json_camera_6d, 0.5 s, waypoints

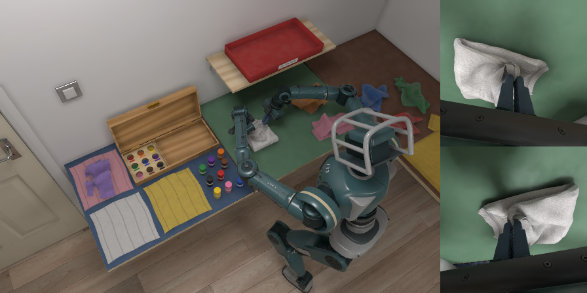R 231 -128 1875, -34 61 71, 51 76 -41, 4. L 146 -86 1850, 26 34 90, -50 -75 43, 4. Base. Camera 1570, 2 -54 -84
{"right": {"position": [0.231, -0.128, 1.875], "rotation": [0.789, -0.224, 0.572, 0.511, 0.757, -0.407], "gripper": 0.004}, "left": {"position": [0.146, -0.086, 1.850], "rotation": [-0.827, 0.562, 0.026, -0.500, -0.754, 0.426], "gripper": 0.004}, "base": [0.000, 0.000, 0.000]}

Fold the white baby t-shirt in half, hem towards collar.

{"right": {"position": [0.234, -0.121, 1.880], "rotation": [0.792, -0.223, 0.569, 0.511, 0.752, -0.417], "gripper": 0.000}, "left": {"position": [0.147, -0.078, 1.855], "rotation": [-0.827, 0.562, 0.021, -0.500, -0.751, 0.432], "gripper": 0.006}, "base": [0.000, 0.000, 0.000]}
